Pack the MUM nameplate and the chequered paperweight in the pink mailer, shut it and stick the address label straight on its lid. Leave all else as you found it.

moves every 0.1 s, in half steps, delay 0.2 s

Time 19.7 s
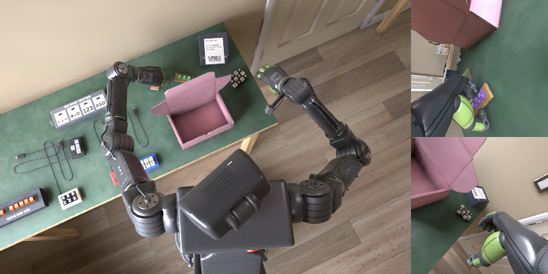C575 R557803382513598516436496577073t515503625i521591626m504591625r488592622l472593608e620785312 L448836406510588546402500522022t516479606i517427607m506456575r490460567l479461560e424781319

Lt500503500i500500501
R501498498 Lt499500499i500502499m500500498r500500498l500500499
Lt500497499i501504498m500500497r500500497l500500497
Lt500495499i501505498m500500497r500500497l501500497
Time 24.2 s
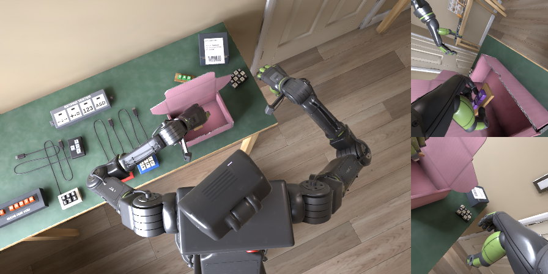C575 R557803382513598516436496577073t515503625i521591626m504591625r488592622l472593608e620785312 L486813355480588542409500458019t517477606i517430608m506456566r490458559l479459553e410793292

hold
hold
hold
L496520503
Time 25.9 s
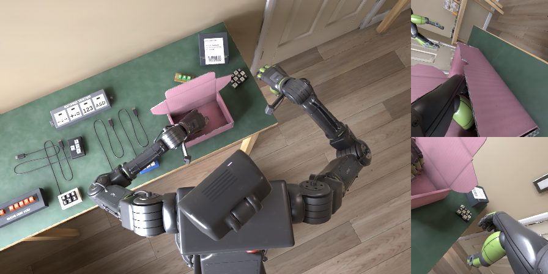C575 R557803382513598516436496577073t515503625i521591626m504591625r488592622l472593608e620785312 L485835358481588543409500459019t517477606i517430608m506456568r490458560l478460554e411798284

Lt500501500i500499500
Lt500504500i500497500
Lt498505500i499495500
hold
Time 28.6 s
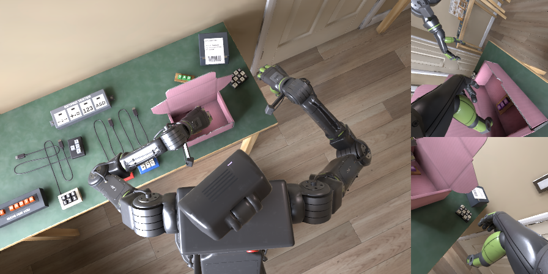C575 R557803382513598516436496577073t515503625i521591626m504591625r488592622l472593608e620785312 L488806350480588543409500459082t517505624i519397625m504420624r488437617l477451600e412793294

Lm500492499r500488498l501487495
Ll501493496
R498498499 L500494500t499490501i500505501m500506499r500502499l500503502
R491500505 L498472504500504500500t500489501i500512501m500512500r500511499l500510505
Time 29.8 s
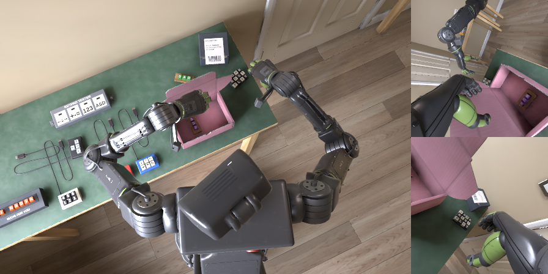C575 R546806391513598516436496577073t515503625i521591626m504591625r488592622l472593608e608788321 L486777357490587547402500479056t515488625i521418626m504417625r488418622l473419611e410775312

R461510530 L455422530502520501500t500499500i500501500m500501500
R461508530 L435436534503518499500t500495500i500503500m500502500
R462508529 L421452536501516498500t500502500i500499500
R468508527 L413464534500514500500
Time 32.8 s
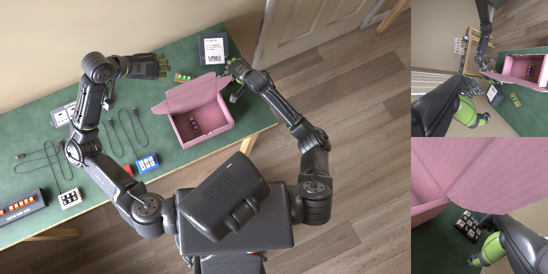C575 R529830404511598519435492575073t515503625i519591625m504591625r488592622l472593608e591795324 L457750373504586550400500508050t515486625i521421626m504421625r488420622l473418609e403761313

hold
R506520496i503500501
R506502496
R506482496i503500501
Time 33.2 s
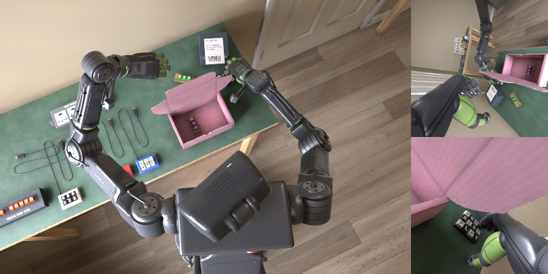C575 R529830404511597520434492575073t515503625i520591625m504591625r488592622l472593608e592795323 L457750374504586550400500508050t515486625i521421626m504421625r488420622l473418609e403761313

R503464499
R501454498i500499500
R501470494i498500500
R503486495
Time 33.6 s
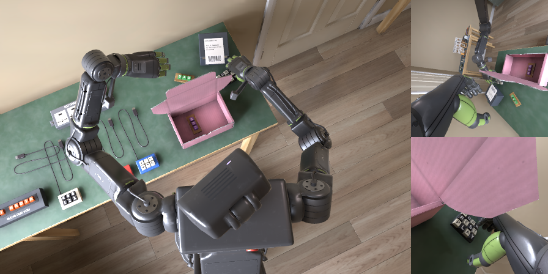C575 R529825405513598517435496576073t515503625i523591626m504591625r488592622l472593608e592792326 L457751375504587550400500508050t515486625i521421626m504421625r488420622l473418609e403761313

hold
hold
R506496501500490500500t500493500i500507500m500508500r500507500l500506497
R511494501503480499500t500490500i500509500m500510500r500509500l500507497
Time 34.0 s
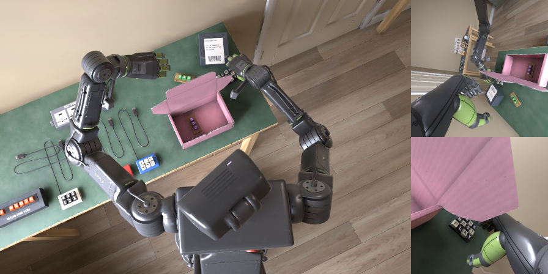C575 R530824404513598516435496576073t515503625i521591626m504591625r488592622l472593608e592792326 L457750374504587550400500508050t515486625i521421626m504421625r488420622l473418609e403761313

R517492501504470500500
R522490501504462500500
R524488505504458500500l500502499
R524488505504458500500
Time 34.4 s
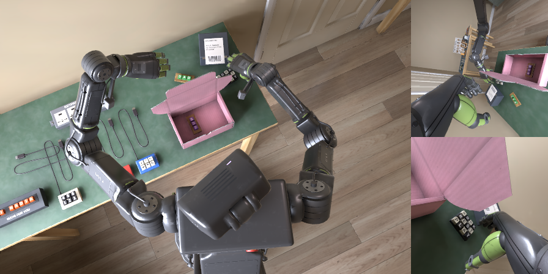C575 R533822405509597522417495556092t515493625i521600626m504600625r488600622l472600605e597789326 L457750374504587550400500508050t515486625i521421626m504421625r488420622l473418609e403761313

R522488504506458501500
R522488504506458501500
R519490502505458498500
R514490502505458498500
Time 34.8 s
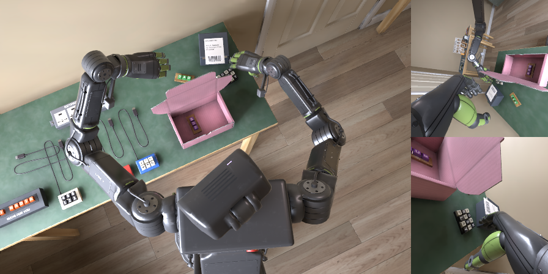C575 R537820406502596526405493531092t515493625i521600626m504600625r488600622l472600604e602785328 L457750374504587550400500508050t515486625i521421626m504421625r488420622l473418609e403761313

R509492500504456500500
R501494498504456500500
R490498498505458498500
R482500496505458498500
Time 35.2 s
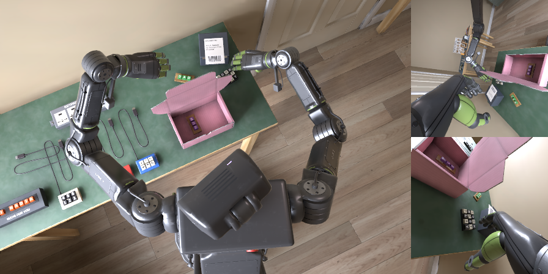C575 R539819407493596529400493498092t515493625i521600626m504600625r488600622l472600604e600781331 L457750374504587550400500508050t515486625i521421626m504421625r488420622l473418609e403761313

R468502492505458498500
R454504489505458498500
R444510487505458498500
R440510487504460500500
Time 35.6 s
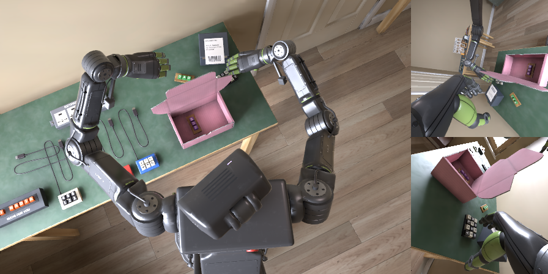C575 R531820406484595528406495466092t515493625i521600626m504600625r488600622l472600604e591778337 L457750374504587550400500508050t515486625i521421626m504421625r488420622l473418609e403761313

R450508490504468500500
R465504490503478499500
R484502492503488499500
R497498496
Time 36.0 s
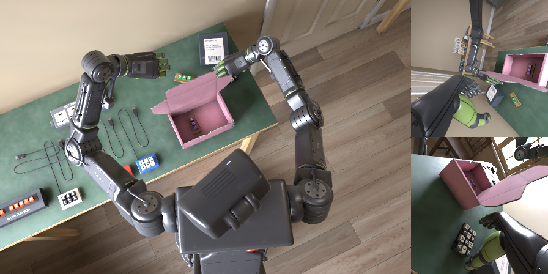C575 R519822404478594526418496443092t515493625i521600626m504600625r488601622l472600604e579775341 L456751374504587550400500508050t515486625i521421626m504421625r488420622l473418609e403761313

hold
hold
hold
hold
R506514501
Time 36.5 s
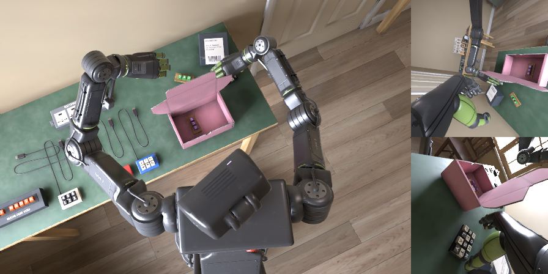C575 R519822404477594526418497442092t515493625i521600626m504600625r488601622l472600604e579775341 L457750374504587550400500508050t515486625i521421626m504421625r488420622l473418609e403761313

R510532502
R508538502
R506534501
R504532497
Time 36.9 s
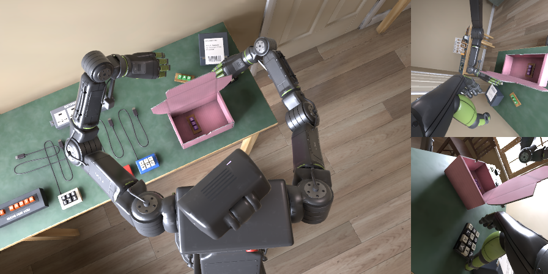C575 R520828405477594526418496442092t515493625i521600626m504600625r488601622l472600604e577776341 L457750374504587550400500508050t515486625i521421626m504421625r488420622l473418609e403761313

R502526496
R502514496
hold
R504500497t500501500
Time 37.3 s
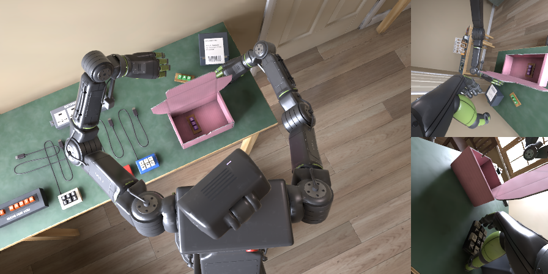C575 R520834405477594526418496442093t515493624i521600626m504600625r488601622l472600604e574777340 L457750374504587550400500508050t515486625i521421626m504421625r488420622l473418609e403761313

hold
hold
Rt501505500i500496500m500495500r500495500l500496502
hold
Rt501506500i500496500m500495500r500495500l500496502
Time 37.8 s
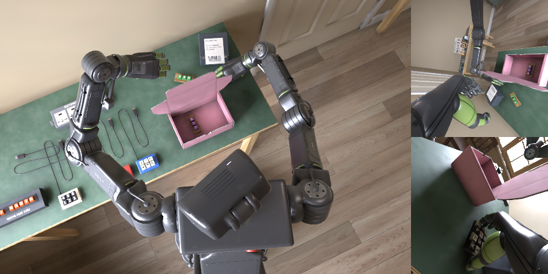C575 R521834405478594527418497442092t514493624i521600626m504600625r488600622l472600605e574777340 L457750374504587550400500508050t515486625i521421626m504421625r488420622l473418609e403761313

Rt501507501i500501500m500495500r500495500l500496502
Rt501508501m500495500r500495500l500496502
Rt501508501m500495500r500495500l500496502
Rm500501500r500495500l500496501
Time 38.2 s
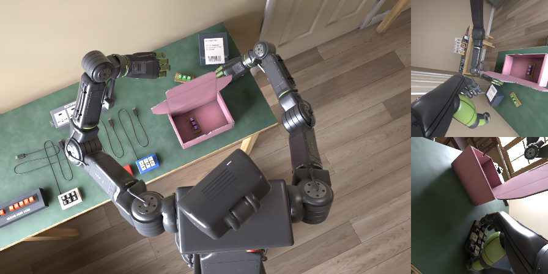C575 R521834405478594527418497442084t514496624i521597626m504594625r488593622l472595607e574777341 L457750374504587550400500508050t515486625i521421626m504421625r488420622l473418609e403761313

Ri500501500r500495500l501496501
Rt502506500r500495500l500496500
Rr500495500l500499499
Rt502506500r500495500l499501499
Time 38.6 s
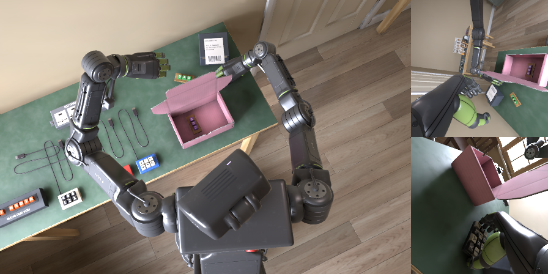C575 R521834405478594527418497442081t513500624i521599626m504593625r488586622l473585610e574777341 L457750374504587550400500508050t515486625i521421626m504421625r488420622l473418609e403761313

Rt502507501r500495500
Rt502506501i500499500m500499500r500507500l499510497
Rt502512501i500495501m500497500
Rt502519500i500492501m500495500
R500500496497500501500t502520500i500492502
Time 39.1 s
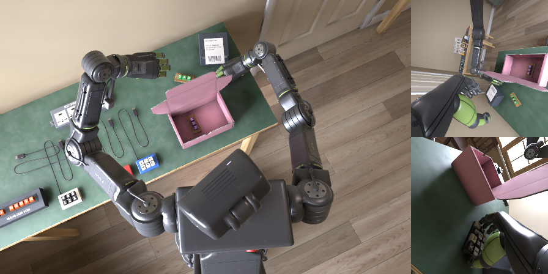C575 R521833405478594527418497442078t513502624i521598626m504593625r487586622l473587610e575777341 L457750374504587550400500508050t515486625i521421626m504421625r488420622l473418609e403761313

Ri500494501m500494500r500498500l500501500
Rt503517499i500493500m500493499
hold
Rm500493500
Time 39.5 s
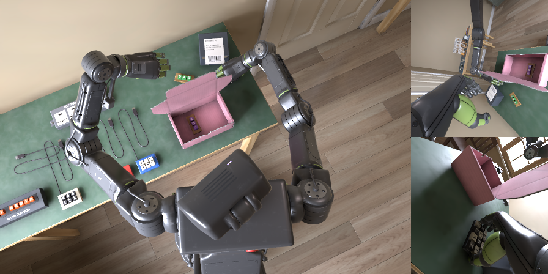C575 R521833405478594526418497442072t513507625i521595627m504593625r488589622l473592608e574776341 L457750374504587550400500508050t515486625i521421626m504421625r488420622l473418609e403761313

Rr500501500
hold
Rt503518499i499493501m500492500r500498500l500499501
hold
hold
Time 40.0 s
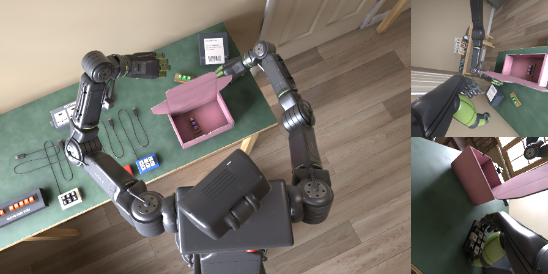C575 R521833405478594526418497442072t513506624i521594626m504593625r488589622l473592608e574776341 L457750374504587550400500508050t515486625i521421626m504421625r488420622l473418609e403761313

hold
R501472494i500492501r500501500
R501444494
R502430496
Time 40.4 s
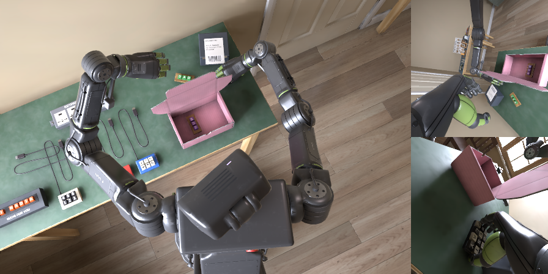C575 R521833405478594526418497442072t514507624i521595626m504592625r488587622l473589609e575776341 L457750374504587550400500508050t515486625i521421626m504421625r488420622l473418609e403761313

R503436495
R504460497t499518499
hold
hold
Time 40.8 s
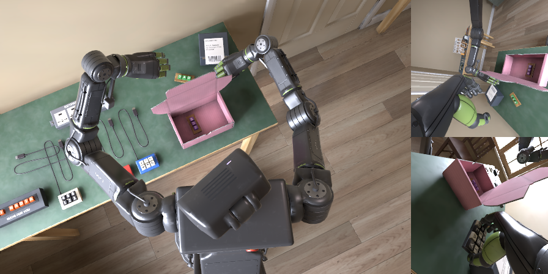C575 R521820404478594526418497442072t515507624i521595626m504592625r488588622l473589609e579774341 L457750374504587550400500508050t515486625i521421626m504421625r488420622l473418609e403761313

R518480500500512500500e528498498
R537458502500524500500
R554442503499534502500 L504496495
R562434505501540503500
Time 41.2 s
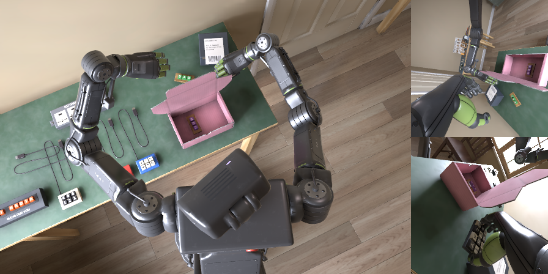C575 R524816405481594528413497450072t514507624i521595626m504593625r488588622l473589609e585774340 L456751374504587550400500508050t515486625i521421626m504421625r488420622l473418609e403761313

R562434500500544500500
R554438492499544502500
R543446478499544502500
R532456460500544500500
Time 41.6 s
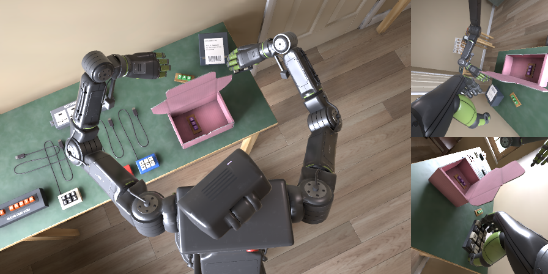C575 R536804406489594533403496476072t514507624i521595626m504593625r488588622l473589609e601774335 L457750374504587550400500508050t515486625i521421626m504421625r488420622l473418609e403761313

R521468441498542499500
R510474427499542502500t499517499r500499500
R503480419499544502500
R500484416497544501500
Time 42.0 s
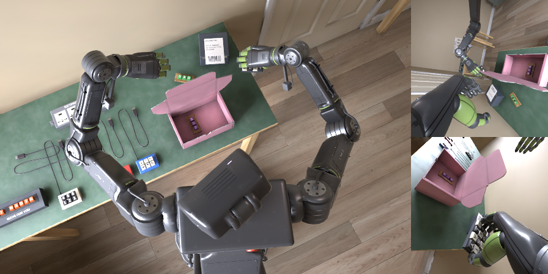C575 R543795397500594535400497509072t514507624i521595626m504593625r488588622l473589609e614776326 L457750374504587550400500508050t515486625i521421626m504421625r488420622l473418609e403761313

R489490420497542501500
R476496425498542499500r500501500
R456508433498542499500
R439518442497542501500
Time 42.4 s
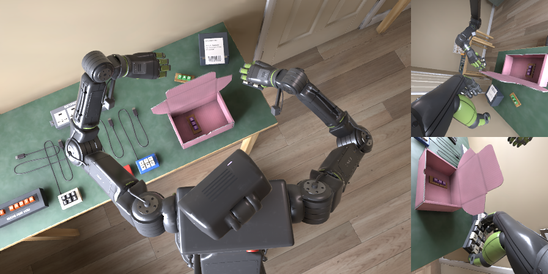C575 R542793379511594533409496541072t513507624i521595626m504593625r488587622l473589609e618778321 L457750374504587550400500508050t515486625i521421626m504421625r488420622l473418609e403761313

R422526454499540502500
R413532464500538500500
R412534465500538500500
R412532465500536500500
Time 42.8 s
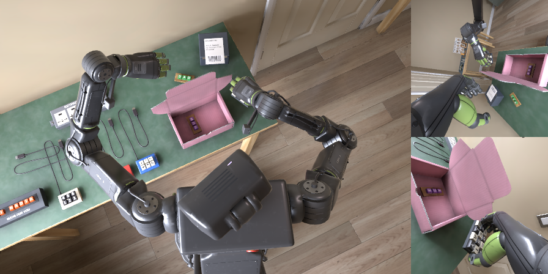C575 R528798368520594528426496567072t513507624i521595626m504593625r488588622l473589609e600787327 L457750374504587550400500508050t515486625i521421626m504421625r488420622l473418609e403761313

R412532465500536500500
R416532467500534500500
R433526473500528500500
R454518481500520500500
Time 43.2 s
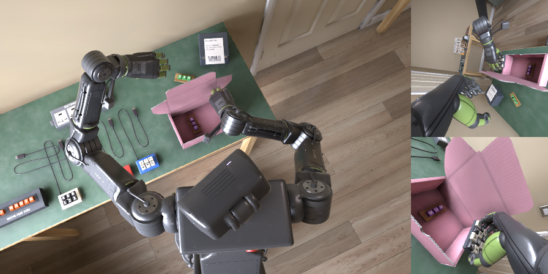C575 R508805360527594521448496585072t513507624i521595626m504593625r488588622l473589609e574794328 L456750374504587550400500508050t515486625i521421626m504421625r488420622l473418609e403761313

R476508489500510500500
hold
hold
hold
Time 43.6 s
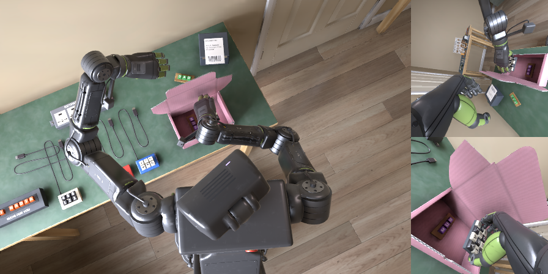C575 R499809357530594517459496591072t513507624i521595626m504593626r488588622l473589609e565795327 L456750374504587550400500508050t515486625i521421626m504421625r488420622l473418609e403761313

hold
hold
R499520502
R498544504
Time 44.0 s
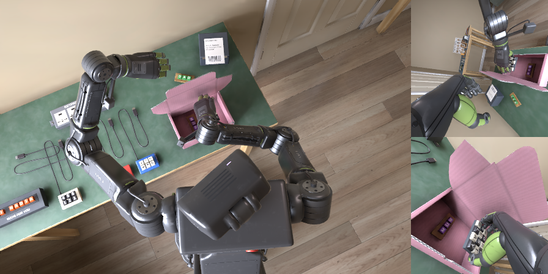C575 R500809357530594517459496591072t513507624i521595626m504593626r488588622l473589609e565795327 L457750374504587550400500508050t515486625i521421626m504421625r488420622l473418609e403761313

R499560502e518514486
R498564499
R500562500
R501556498
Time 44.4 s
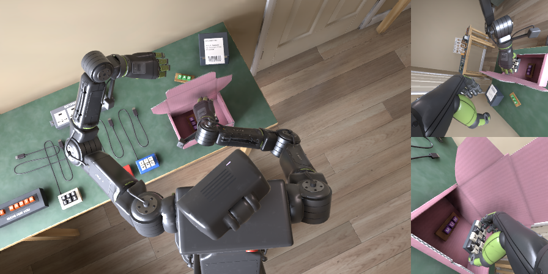C575 R499820358530594517459496591072t513507624i521595626m504593626r488588622l473589609e568799324 L457750374504587550400500508050t515486625i521421626m504421625r488420622l473418609e403761313

R501542498
R501528498
R503514499
hold
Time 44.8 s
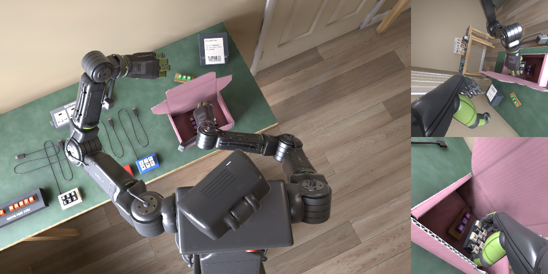C575 R499831358530594517459496591072t513507624i521595626m504593626r488588622l473589609e569801320 L457750374504587550400500508050t515486625i521421626m504421625r488420622l473418609e403761313

hold
hold
R502502501t501509500i500496501m500496500l500501500
R501498503t500501500i500501500m500500501l500501500
R503480504t500498500i500502500m500502500r500502500l500502499
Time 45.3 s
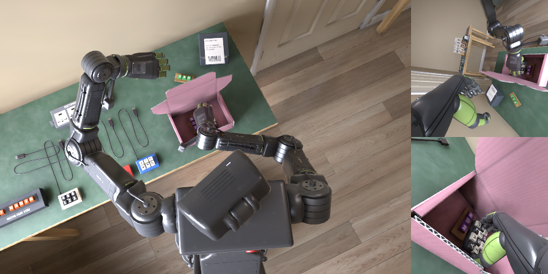C575 R498832358530594517459496591072t513507624i521595626m504593625r488588622l473589609e569802320 L456750374504587550400500508050t515486625i521421626m504421625r488420622l473418609e403761313

R501456503t500496500i500504500m500504500r500505500l500503499
R500434500t500492500i500504500r500509500l500507497e489480524
R502420496502498501500t501492500i500501500l499508497e489474528
R511414492509496504500t502495500i500497500
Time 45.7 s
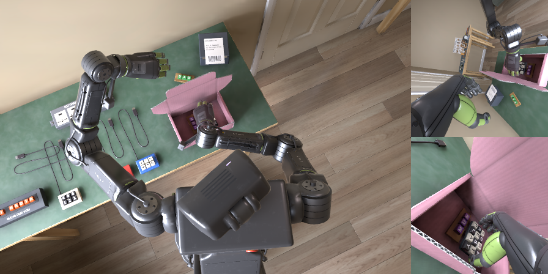C575 R498826359530594517459496591079t513503624i521599626m504596626r487591622l473590609e568799323 L457751374504587550400500508050t515486625i521421626m504421625r488420622l473418609e403761313

R519418489518490509500
R526432492521480508500i500499499
R530450497518468504500t501500500
R530464501513462500500
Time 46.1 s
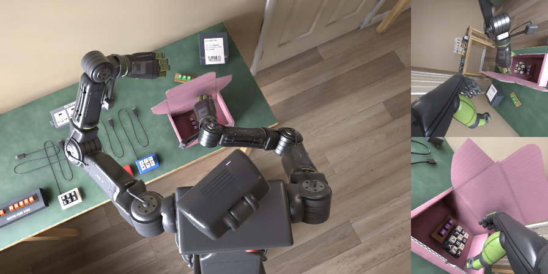C575 R501807358523593530452484586085t514497624i521596626m504597626r487597622l472597606e572795327 L456750374504586550400500508050t515486625i521421626m504421625r488420622l473418609e403761313

R528476506508460497500
R527480508504458495500e578468508
R529480509503458495500e579462506
R529480509503458495500e577462501
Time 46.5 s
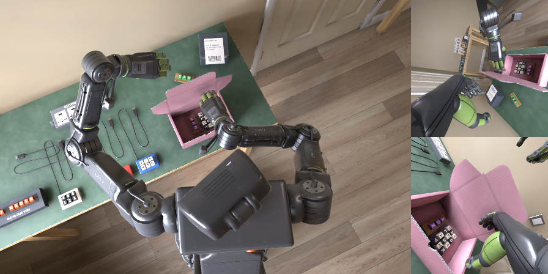C575 R506802359515590541431480569085t515497624i521597625m504597626r487597622l472597606e589790329 L457750374504586550400500508050t515486625i521421626m504421625r488420622l473418609e403761313

R527480508504458495500e575460496
R527482508504458495500e571456494
R529482509504458495500
R529482509504460495500
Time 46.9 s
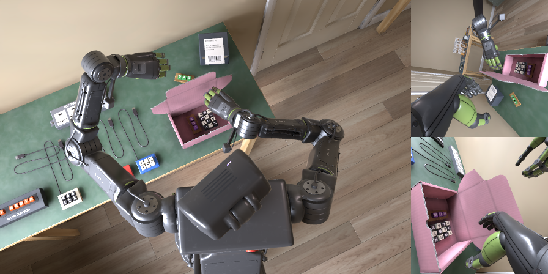C575 R511798362504588547411482542085t515497624i521597625m504597626r487597622l472597606e605781328 L457750374504587550400500508050t515486625i521421626m504421625r488420622l473418609e403761313

R527482508504464495500
R519486507502472496500
R512490503501480498500
R506494501
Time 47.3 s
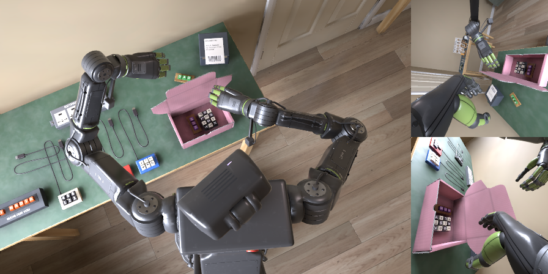C575 R517794364494587549402485515085t515497624i521597625m504597626r487597622l472597606e616772326 L457750374504587550400500508050t515486625i521421626m504421625r488420622l473418609e403761313

hold
hold
hold
B498497504
B491489515
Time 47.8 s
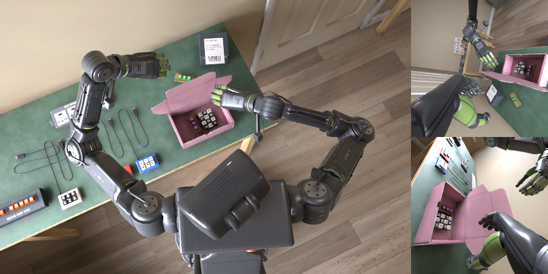C575 R518793365491587548401485508085t515497624i521597625m504597626r487597622l472597606e618770326 L457750374504587550400500508050t515486625i521421626m504421625r488420622l473418609e403761313

B482478530
B473468544
B467460553
B464455559
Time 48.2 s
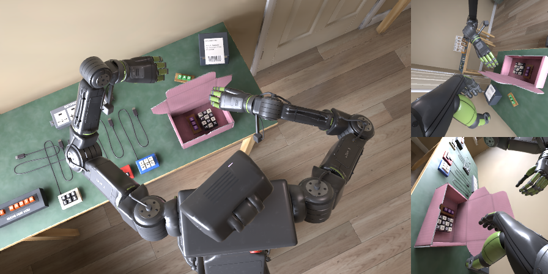C575 R516794361488587547401486502085t515497624i521597625m504597626r487597622l472597606e621770328 L455751366501587550400501502050t515486625i521421626m504421625r488420622l473418609e408761297

B464455561
B467458558
B472464549
B478473537
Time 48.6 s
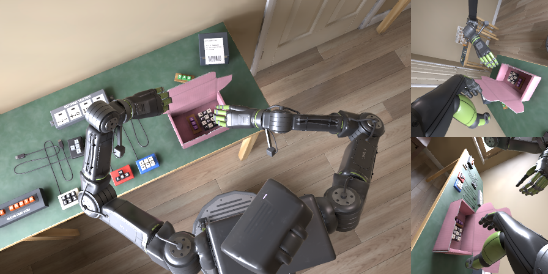C575 R521793344479587545402485484085t515497624i521597625m504597626r487597622l472597606e627770332 L459750338492586550401500484050t515486625i521421626m504421625r488420622l473418609e424761263

B486484522
hold
hold
hold
